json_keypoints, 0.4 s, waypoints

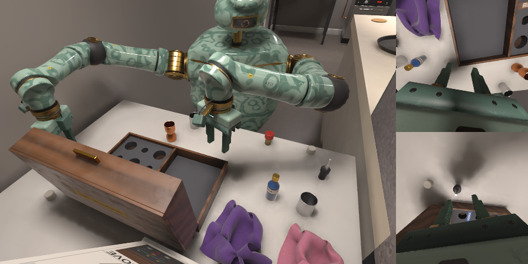R 558 -486 117, 1 0 -100, -99 -12 -1, 46. L 512 -16 154, 0 0 -100, -59 -81 0, 46. Base. Camera 972 41 584, -74 -18 -64, -20 98 -5
{"right": {"points": [556.6, -486.0, 237.1, 590.3, -482.0, 117.4, 524.9, -489.6, 116.8]}, "left": {"points": [511.9, -15.7, 274.1, 492.6, -42.7, 154.2, 531.8, 10.4, 154.1]}, "base": [0.0, 0.0, 0.000]}

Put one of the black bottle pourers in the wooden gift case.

{"right": {"points": [571.9, -489.1, 179.1, 605.6, -485.2, 59.4, 540.2, -492.7, 58.8]}, "left": {"points": [512.9, -15.9, 273.5, 493.5, -43.0, 153.5, 532.7, 10.2, 153.4]}}
